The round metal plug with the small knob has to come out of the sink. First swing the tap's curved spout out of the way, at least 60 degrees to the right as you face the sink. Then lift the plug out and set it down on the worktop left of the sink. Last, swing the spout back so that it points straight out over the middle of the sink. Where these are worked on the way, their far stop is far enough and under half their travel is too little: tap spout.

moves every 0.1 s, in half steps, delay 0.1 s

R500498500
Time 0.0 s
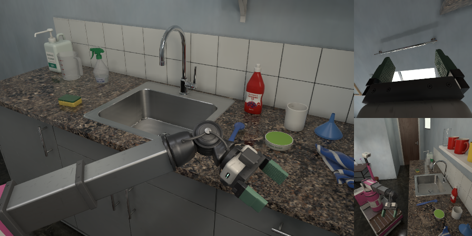C527 R558610377572538441565493575094e499598399

R497496507503502499500
R493494523507504499497
R482488547513506499500
R473482573520510498500
R465476594525512497500
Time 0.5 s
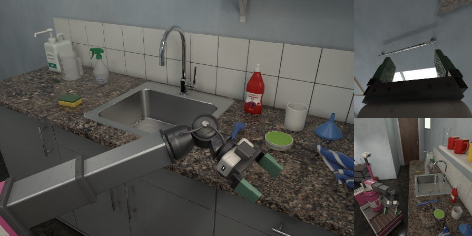C527 R554608386570542442568486571091e497594407

R463474604528514496497
R460474605530514495500
R460474605532514496500
R460474605531514498500
R460474605529514497500
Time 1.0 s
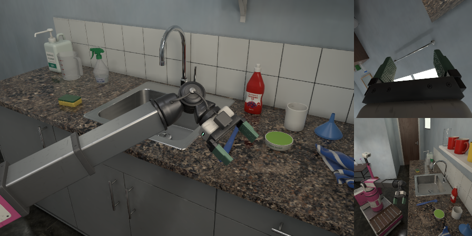C527 R544602413564555446576466556088e491582430

R460474605529514497500
R458472604529516497496
R458472604531516498500
R458472604530514500495
R458470604529514499500
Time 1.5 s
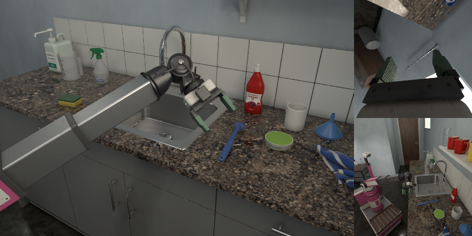C527 R533595441559567454581452534083e484571451

R457472603529514499500
R457472603529514499500
R457470603529514499497
R455468602529514499500
R456468601530514500500
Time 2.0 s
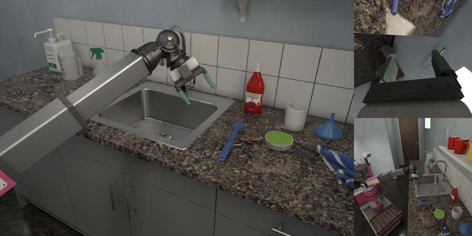C527 R521587468554576465583446510080e476560471

R456468601530514500500
R454466600529514499497
R453466602528514501500
R453466602528514501500
R454466600528516501500
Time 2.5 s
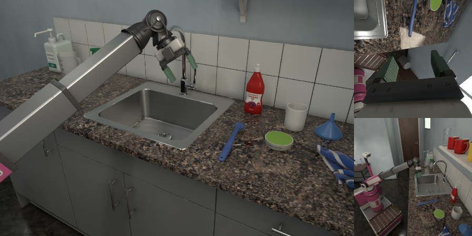C527 R509579495550584479583446485077e467549490

R454464600528516501500
R456464601526514500500
R456464601526514500496
R456464601528516501500
R457464601528516501500
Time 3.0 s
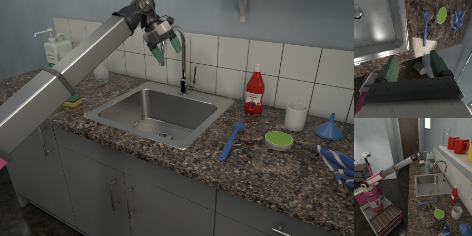C527 R498571519548587490580452464073e459541505

R461466603527516503500
R462468606525516502500
R468470606526516500500
R473472610528516501497
R483478608528516501500
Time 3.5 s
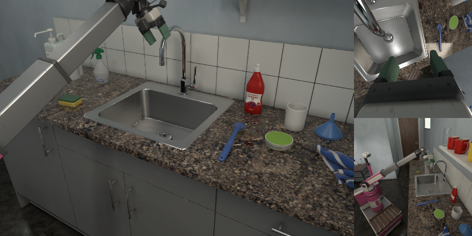C527 R487563550547588505572465440073e450531529

R491482605523514501500
R497488585520512500500
R500494561515508500500
R502498531509504499500
R502498510
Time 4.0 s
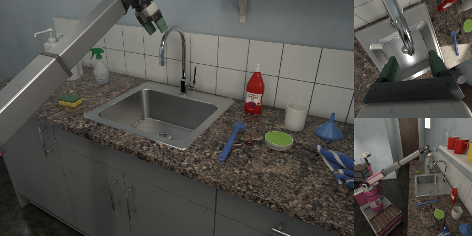C527 R486561569548587514566475429070e449529542

hold
hold
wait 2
R503496497
R504494495
hold
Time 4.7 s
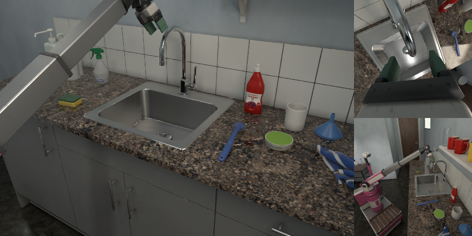C527 R486561570548586515566475429070e449529543

hold
hold
R506506500500500500494
R511516505500500500480
R521530511
R527538513502500501472
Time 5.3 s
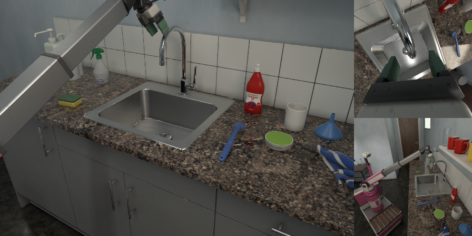C527 R488564571548586514566475429050e451532545

R530540512
R526536511
R520526509
R514516504
hold
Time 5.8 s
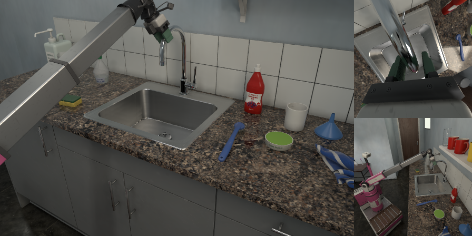C527 R494573574548586515566476429040e457540547

R503500499
R501496498500500500476
hold
hold
hold
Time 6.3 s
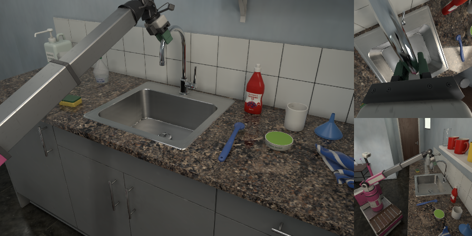C527 R494573574548586515566475429023e457540547

hold
R501498498500500500492
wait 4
R500498500
hold
hold
hold
R509498495500494500500
R516498492500488500500
R532498485500476500500
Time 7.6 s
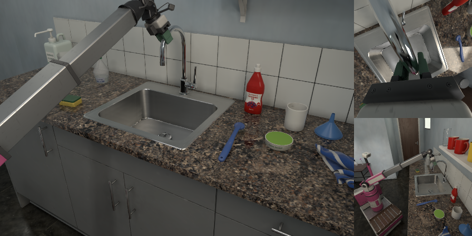C527 R495573573547586517569476432023e458540546

R542498483500468500500
R551498482500462500500
R554498486500462500500
R557498489500460500500
R558498492498460499500
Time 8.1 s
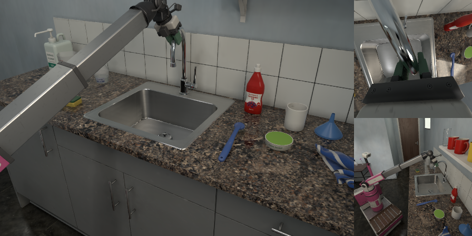C527 R507573570539587532587476458023e473540536

R558498496498462499500
R558498501498462499500
R558498507500462500500
R556498511500462500500
R555498514500462500500
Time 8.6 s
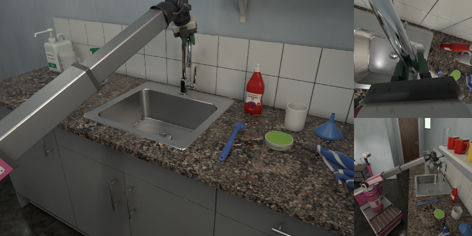C527 R521573570525587543597476492023e492540532

R553498518500462500500
R550498521501464498500
R545498521501466498500
R535498519501474498500
R525498513498484499500
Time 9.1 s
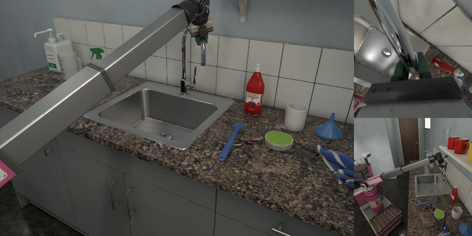C527 R532573574511586549595476521023e508540534

R512498507501494498500
hold
hold
R512498507502496496526
hold
R513498505
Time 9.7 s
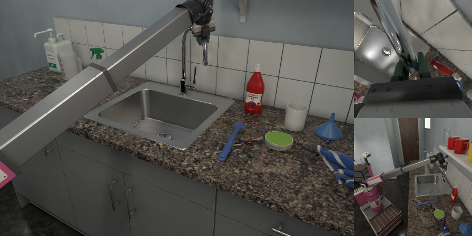C527 R533573575508587549594477525041e512539535

hold
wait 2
R501496498
hold
R499496497
R500496496
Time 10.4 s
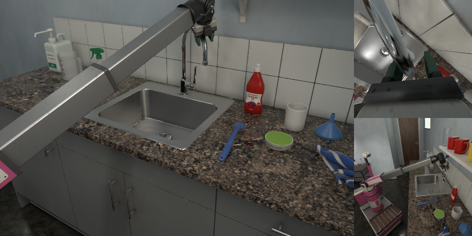C527 R534573576509586549593476526049e512539535

hold
hold
hold
R503494484500502500512
R505492467500502500515
R510490441
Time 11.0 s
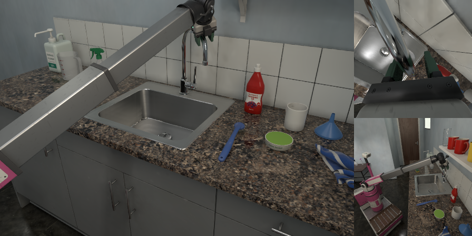C527 R534573574509587549594476525065e512539533

R513498423497504501500
R509520417496512505500
R501548425493520506496
R492576436490526509500
R482592449489530511495
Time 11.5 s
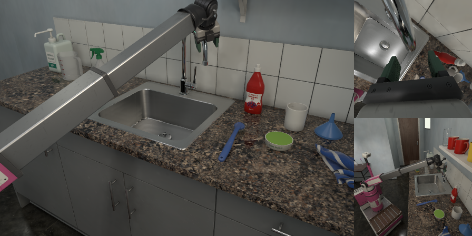C527 R536577558511588546596479519064e513543520

R471602466489532511500
R462602477490532509500
R454600491490530509500
R449598502490528509497
R443594513492526510500
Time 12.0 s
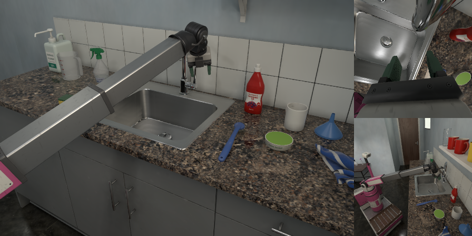C527 R528603550514593534599488493059e503565517

R440592518492524510500
R439588520492522510500
R438590524492522510497
R436588523492522508500
R435588525491522507500
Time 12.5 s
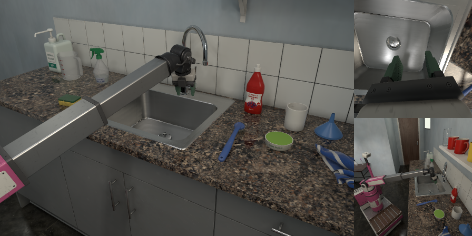C527 R511630555512597523595495470053e486590527

R438588524492524510500
R439592522492524510497
R440592518492524510500
R442592515490524509500
R445588512492524510500
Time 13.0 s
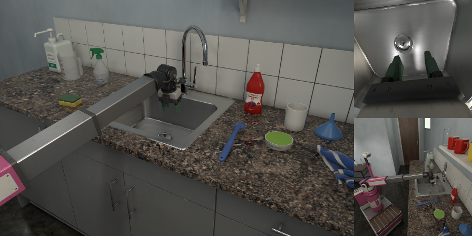C527 R496652561509599514588498453050e475607535

R450582510492522508500
R462562508493516506500
R476540505496510505500
R489518500
R496504498499502502500
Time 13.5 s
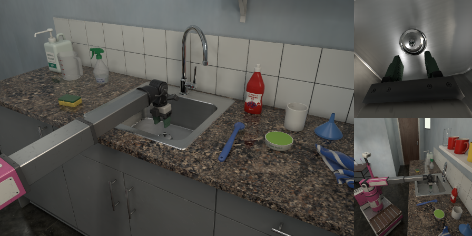C527 R484672564505600506579500439050e466625541

hold
hold
R504514502500500500496
R507534503500500500489
R512552507
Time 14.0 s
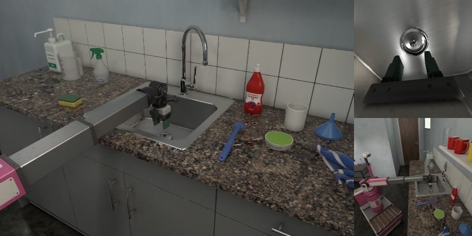C527 R484673564504600505579500438046e466626541

R513556510
R511546511
R508524508
R504506502
R503500499
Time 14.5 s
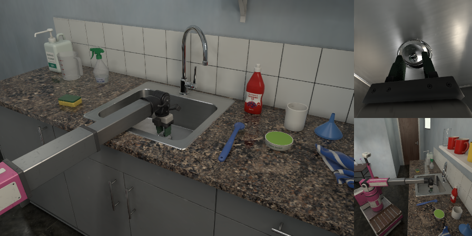C527 R487685567504600505579500438039e469637544

R501498498502500501460
hold
R501498498500500500500
hold
hold
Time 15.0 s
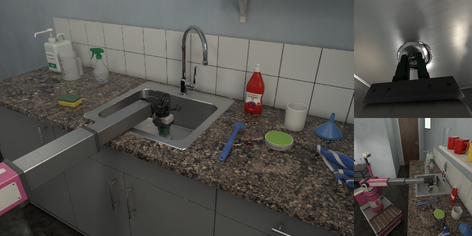C527 R487686566504600506579500438018e469637544

hold
R500498500
R500496500
R499488497
R499476497
R497452497500498500500
R491428501500496500500
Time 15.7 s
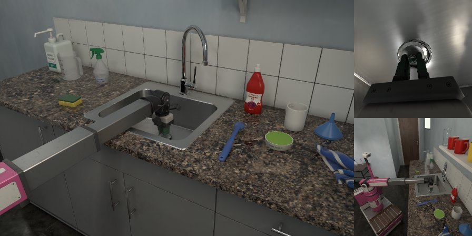C527 R487684566504600506579500438018e469635544

R476412505500486500500
R459412511500478500500
R445416518500468500500
R434422522500462500500
R430422527500460500500
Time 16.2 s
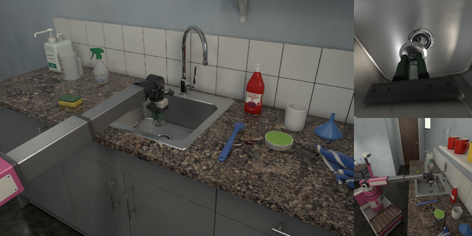C527 R477662569503600506589500454018e459614547

R428424526502460501500
R426426527502460501500
R423430528500460500500
R419432533500460500500
R419438533499460502500
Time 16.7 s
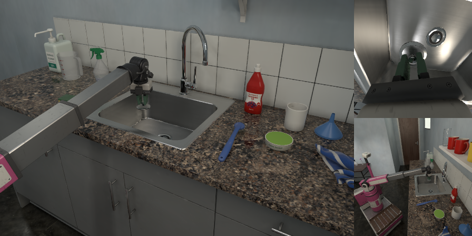C527 R458643577501600507599499488018e442597553

R414444535499460502500
R410452538500460500500
R404462542500460500500
R402468543500460500500
R399478544502460501500
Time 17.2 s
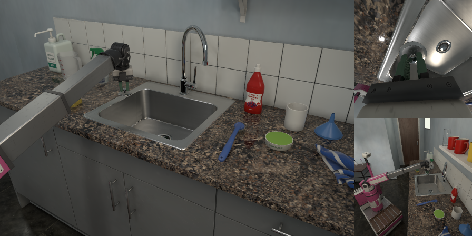C527 R434631587499600507597500524018e421587563

R396490545502462501500
R398504546499464502500
R405516545499466502500
R424532537500474500500
R444542524502482501500
